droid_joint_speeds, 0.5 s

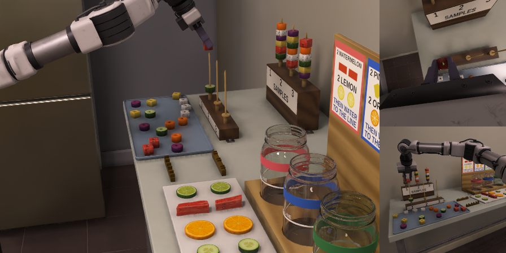R joints 1 109 -88 77 -100 83 65, 797 398 218, 49 11 -86, 22 -97 1, 23. Torso joints 623. Base. Camera 839 -1265 643, -6 92 -39, 100 5 -4

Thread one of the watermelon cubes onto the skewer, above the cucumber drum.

[0.00, -0.05, -0.05, 0.03, -0.05, -0.05, 0.04, 0.81, 0.000, 0.000, 0.000, 0.000]
